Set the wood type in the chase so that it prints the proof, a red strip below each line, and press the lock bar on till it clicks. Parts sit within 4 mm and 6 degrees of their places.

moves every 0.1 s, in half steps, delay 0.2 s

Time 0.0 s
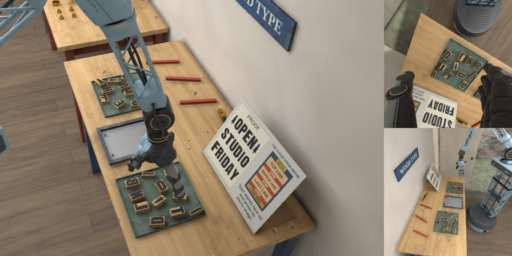C545 R488754451500600500424500565152t500408676i530590678m500590678r470590678e445578440

hold
B500500503
B500500510
B500500519
B500500529
R498500504 B500500538
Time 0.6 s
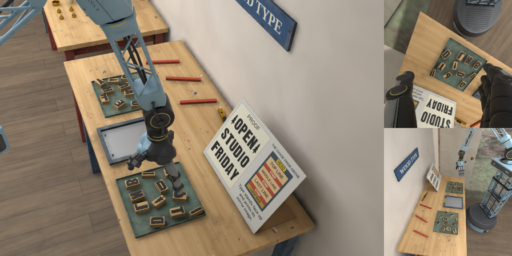C545 R487754455500600500422500562152t500408676i530590678m500590678r470590678e445578443

B500500547
B500500554
B500500561
B500500566
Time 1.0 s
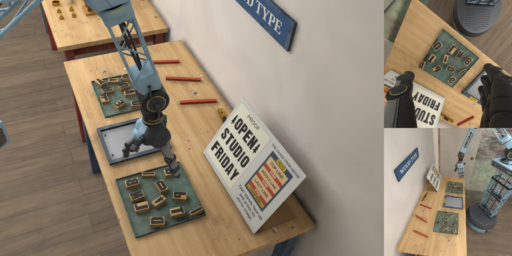C545 R479754478500600500413500550152t500408676i530590678m500590678r470590678e440578457

R499500502 B500500571
B500500574
B500500577
B500500577
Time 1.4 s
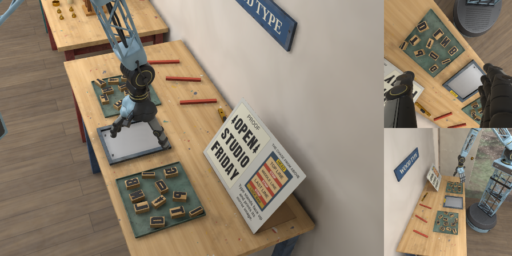C545 R465754502500600500405500533152t500408676i530590678m500590678r470590678e430578477

B500500576
B500500575
B500500572
B500500567
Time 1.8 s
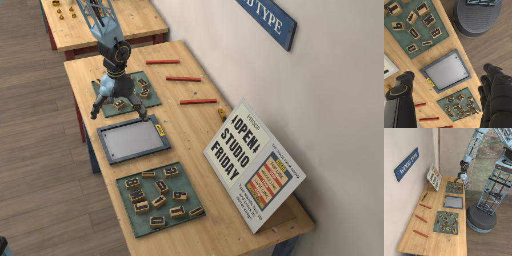C545 R443754528500600500401500510152t500408676i530590678m500590678r470590678e414578495

B500500561
B500500555
B500500548
B500500540
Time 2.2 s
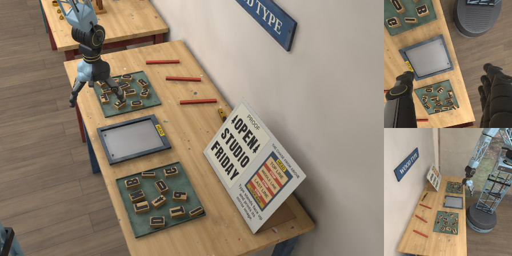C545 R420754545500600500400500491152t500408676i530590678m500590678r470590678e398578508

R502498499 B500500531
B500500521
R501500498 B500500511
R503500497 B502500501
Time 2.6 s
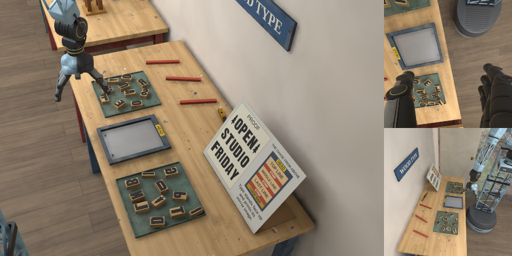C545 R407754552500600500402500482152t500408676i530590678m500590678r470590678e388578512

R502500500 B509500490
B520500477
R501502504 B530499466
B540498456
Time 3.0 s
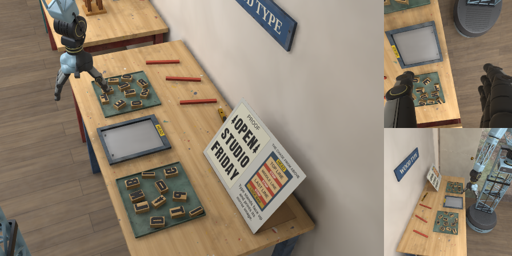C545 R410754554500600500401501484152t500408676i530590678m500590678r470590678e390578515

R504502499 B548498448
B555497441
B560496433
B564496429
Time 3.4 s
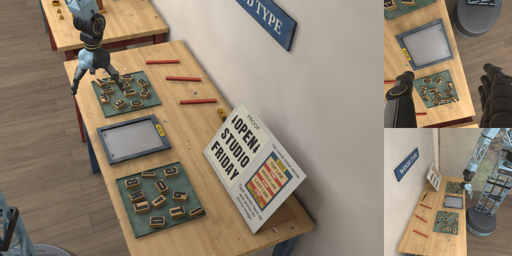C545 R428754561500600500400500499152t500408676i530590678m500590678r470590678e403578526

R502500499 B567496429
B568495427
B567495427
B563496432
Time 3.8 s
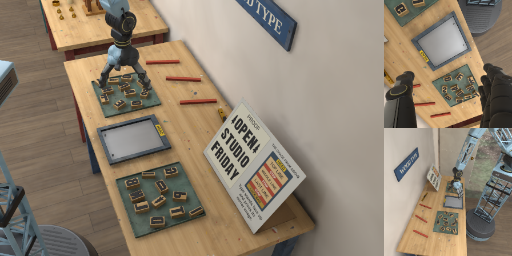C545 R456754568500600500402500521152t500408676i530590678m500590678r470590678e423578538

B559496438
B553497443
B545498452
B536498461
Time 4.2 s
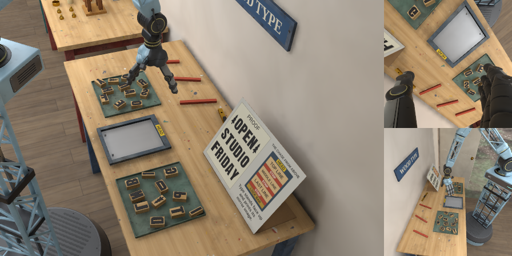C545 R481754568500600500408500540152t500408676i530590678m500590678r470590678e443578546

B527499470
R498498499 B517499483
R498498503
hold
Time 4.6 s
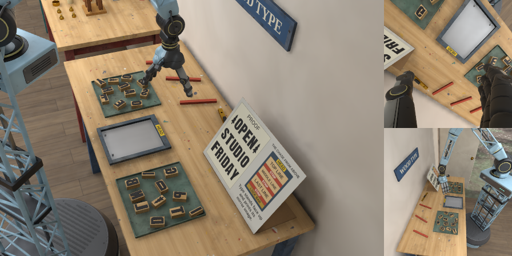C545 R493754567500600500412500548152t500408676i530590678m500590678r470590678e453578548

R497498498
hold
hold
hold
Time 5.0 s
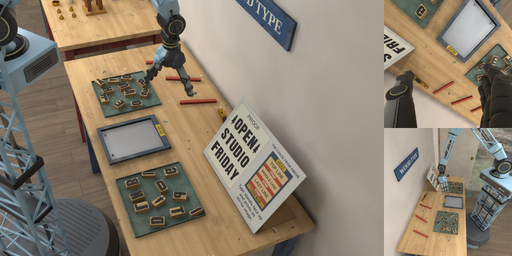C545 R493754567500600500412500548152t500408676i530590678m500590678r470590678e453578548

hold
Ri500501500r500501500 B500500500
Ri500507497r500507497
Ri500517491r500517491
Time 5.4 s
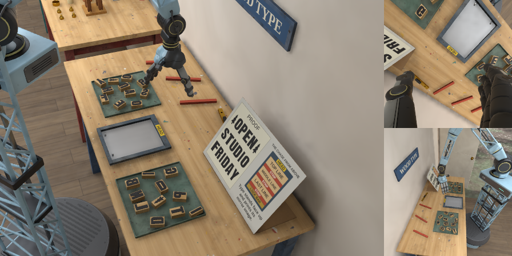C545 R493754567500600500412500548152t500408676i530591678m500590678r470591678e453578548

Ri500524487r500524487
Ri500522487r500522487
Ri500517488r500517488
Ri500508493r500508493
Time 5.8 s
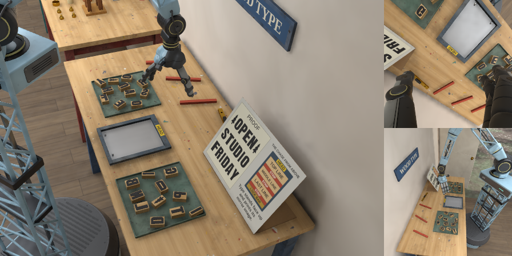C545 R493754567500600500412500548152t500407676i530614666m500590678r470614666e453578548

Ri500506495r500506495
Ri500504496r500504496
R500500497500504500500t500502500m500498500
R500504490500516500500t500506500m500495500
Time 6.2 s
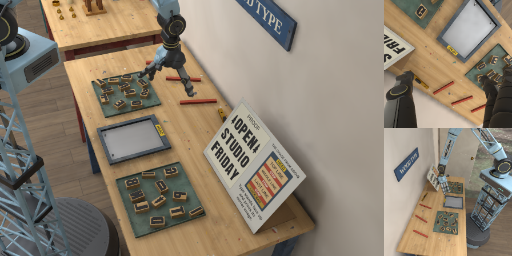C545 R493754567500600500412500548152t500407676i530623658m500590678r470623658e453578548

R498508479500530500500t500509500m500492500
R497514463500552500500t500510500m500490500
R499520452500568500500t500510499m500490499
R498522449500574500500t500509499m500490499
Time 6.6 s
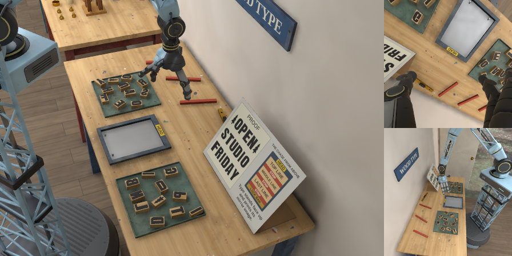C545 R492756561500600500431500572138t500418676i530625657m500580679r470625657e454579548

R498520446500576500500t500507500m500490500
R495520446500576500500t500506500m500489500
R495522446500576500500t500506500m500489500
R497522448500576500500t500507500m500488500
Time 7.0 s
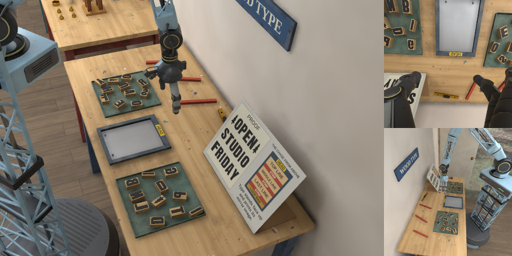C545 R492761550500600500481500598117t500426676i530625657m500566678r470625657e457581546

R499520447500576500500t500508500m500489500
R498520446500576500500t500508499m500489500e518516479
R495522446500576500500t500509500m500489500e518516476
R497522448501576498500t500509500m500488500e519516472
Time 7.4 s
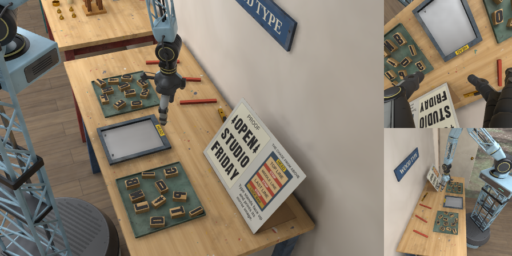C545 R491766538500600500539500592095t500435676i530625657m500553678r470625657e461585541

R498520446501576498500t500509500m500488500e518516469
R498520446500576500500t500509500m500495500e518516466
R497522448500574500500t500509500m500495500e517518463
R497520448500574500500t500509500m500496500e517518463
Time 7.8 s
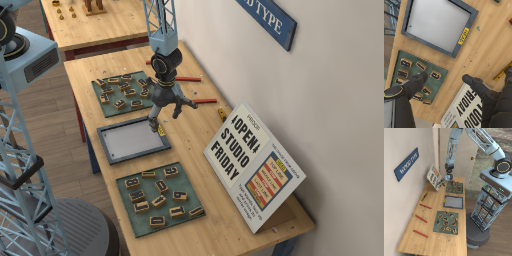C545 R491770528501600501579499561076t500443676i530625657m500542678r470625657e465588535

R497520448500576500500t500510500e517518463
R497522448500576497500t500511500m500498500e516518462
R497522448500576497500t500504500i500499501m500492499r500499501e516520462
R497520448500576500500t500514497i500495505m500476494r500495505e515518464
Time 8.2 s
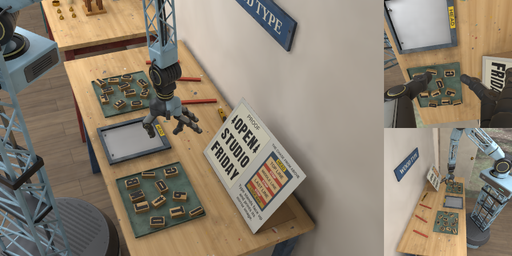C545 R490775517502600500600498508062t500454676i530625657m500539678r470625657e468592527

R497520448500576500500t500502500i500501500m500501500r500501500e513520465
R497522448500576500500t500505499i500501500m500501500r500501500e514522468
R497520448498576499500t500498501i500502498m500514503r500502498e513522475
R498520449498576499500e513524482
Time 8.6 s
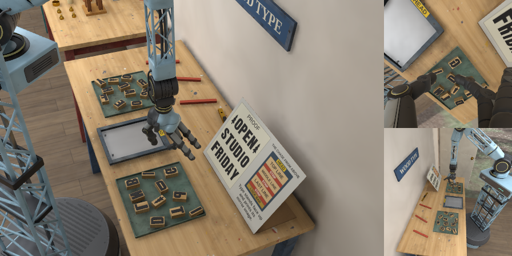C545 R490779505501600499588498452047t500460675i530624658m500531677r470624658e472597520

R499520447498576499500e514526491
R498522446498576499500e516530499
R497522448498576499500
R498520449498576499500
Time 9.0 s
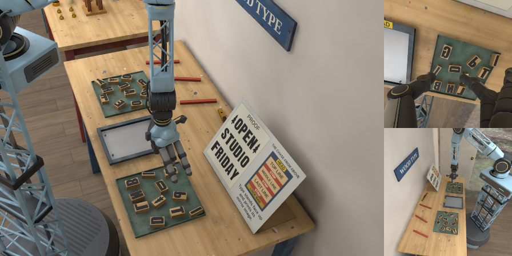C545 R489784494501600498546498411055t500459676i530625657m500538678r470625657e475603519

R499520447498576499500
R498520446500576500500
R498520446500576500500
R498520449497574500500
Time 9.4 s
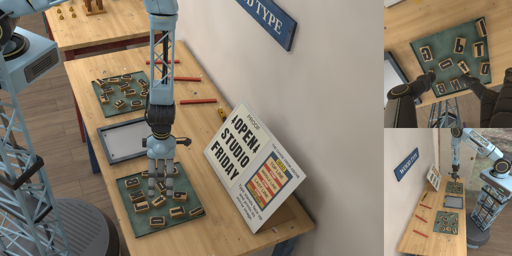C545 R489789482500600498490497401056t500459676i530625657m500538678r470625657e478610519

R497522450497572500500
R499520454498566499500
R499518462498556499500
R499520474500534500500e510530500
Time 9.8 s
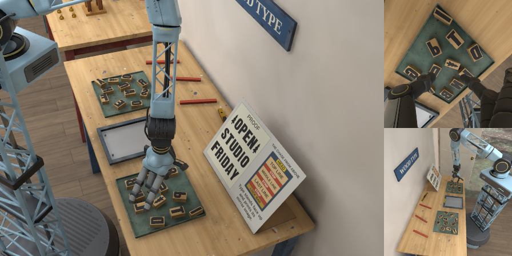C545 R488793472498600498440497420056t500459676i530625657m500538678r470625657e481618518

R500522490500516500500e508526499
R500518497
R500510500
R498504499
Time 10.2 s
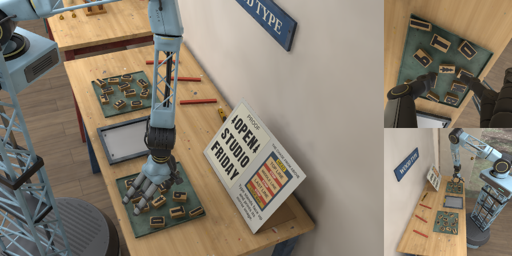C545 R488798468497600498427497432056t500459676i530625657m500538678r470625657e483623517

R500502500
hold
hold
R499502502
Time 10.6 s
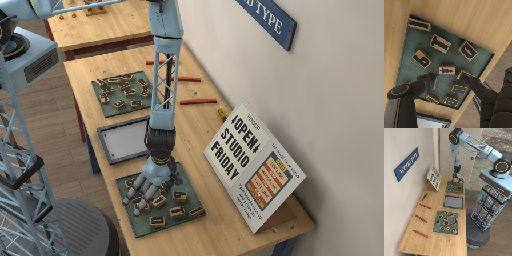C545 R488798468498600498427497431056t500459676i530625657m500538678r470625657e483624516

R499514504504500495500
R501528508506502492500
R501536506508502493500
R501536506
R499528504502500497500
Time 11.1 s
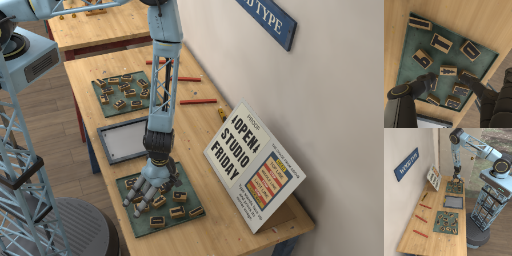C545 R489802469501600501427501432056t500459676i530625657m500538678r470625657e484627509

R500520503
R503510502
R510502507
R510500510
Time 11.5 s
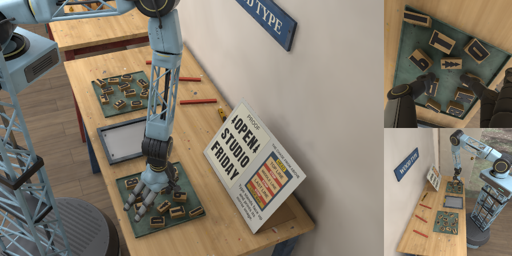C545 R489808470502600502427503432056t500459676i530625657m500538678r470625657e485631507

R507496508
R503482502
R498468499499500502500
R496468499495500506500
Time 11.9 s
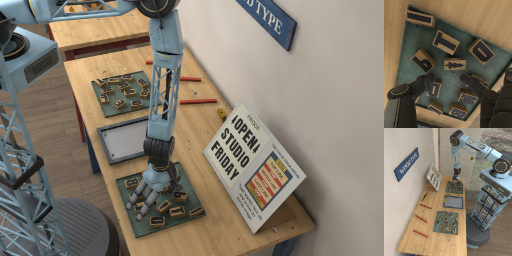C545 R491808472503600502427504432056t500459676i530625657m500538678r470625657e484629508

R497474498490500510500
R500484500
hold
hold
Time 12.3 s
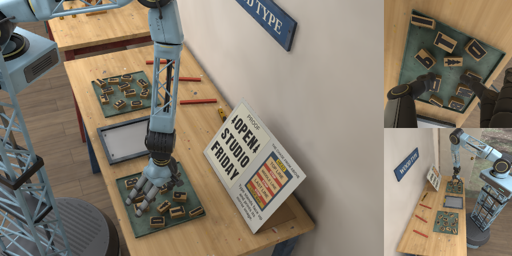C545 R490801471498600498427497432056t500459676i530625657m500538678r470625657e484625515

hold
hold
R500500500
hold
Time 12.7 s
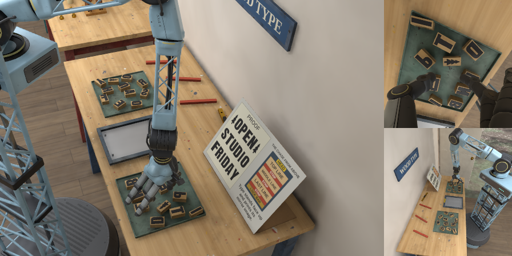C545 R490801471498600498427497432056t500459676i530625657m500538678r470625657e484625516

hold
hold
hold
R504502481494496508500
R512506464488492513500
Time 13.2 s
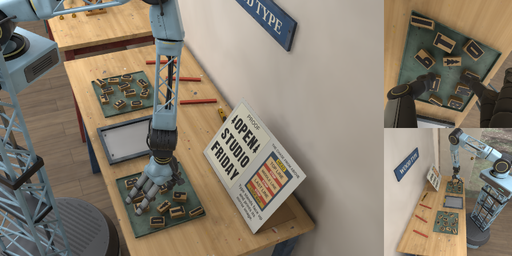C545 R490801471498600498427497432056t500459676i530625657m500538678r470625657e484625516

R513514465485490514500
R510522470487492510500
R504524481492496507500
R499522492
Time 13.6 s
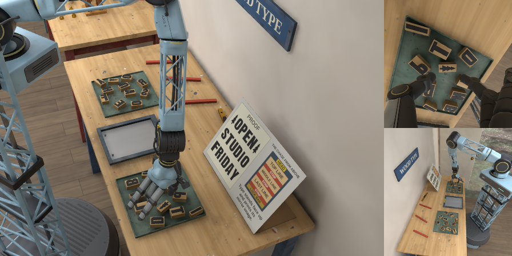C545 R492803464490599489432485429056t500459676i530625657m500538678r470625657e486636528

R494514495
R488504489
R492488491
R497478498501500498500
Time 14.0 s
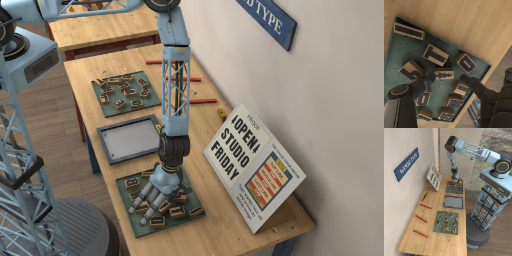C545 R491807462488598487433482428056t500459676i530625657m500538678r470625657e487640528

R500474503508500493500
R500476503514500488500
R498484499515500486500
R498492499511500488500
